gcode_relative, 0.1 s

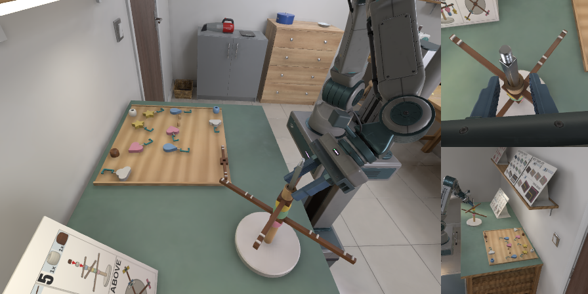R 381 430 249, 66 3 -75, 4 -100 -1, 37. Base. Camera 587 721 597, -10 -76 -64, -99 6 8

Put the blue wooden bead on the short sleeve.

G91 G1 X-8.2 Y-5.0 Z8.5 A0.4 B0.3 C-0.5 S36.7
